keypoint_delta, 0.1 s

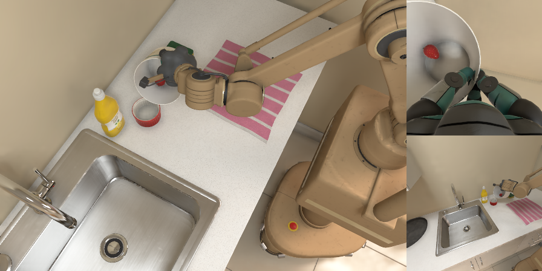R -98 796 607, -43 45 78, 32 -74 60, 0, tips 0 -13 120, 7 4 118, -7 4 119. Camera 1941, 0 91 42, 100 0 0

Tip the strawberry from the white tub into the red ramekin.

R470515512506486515521455526t500525478i474485468m526485467
